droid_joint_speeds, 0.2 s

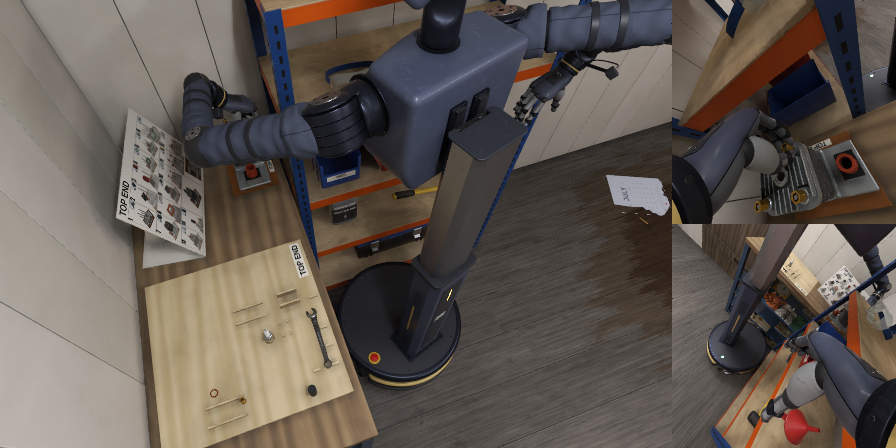R joints 72 143 -118 115 124 -70 -132, 18 -465 243, 0 0 -100, 13 99 0, 96, tips 15 -12 123, 21 106 124, 4 106 125, -13 107 122, -28 104 102. L joints 60 40 -70 64 107 -74 -86, 562 228 187, 1 1 -100, 16 99 1, 4, tips 17 -37 124, 24 -56 125, 6 -55 124, -10 -41 63, -21 -39 57. Torso joints 931. Base. Camera -430 560 1135, 47 -30 -83, -59 -81 -4

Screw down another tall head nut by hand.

[0.00, 0.01, -0.01, 0.01, -0.01, 0.00, -0.01, 0.00, 0.000, 0.000, 0.000, 0.000, 0.000, 0.000, 0.000, 0.000, 0.000, 0.000, 0.000, 0.000, 0.000, 0.000, 0.000, 0.39, -0.67, -0.34, -1.02, -0.03, -1.19, -1.86, 1.00, 0.000, 0.000, 0.000, 0.000, 0.000, 0.000, 0.000, 0.000, 0.000, 0.000, 0.000, -0.005, 0.000, 0.000, 0.000, 0.002, 0.000, 0.000, 0.00]
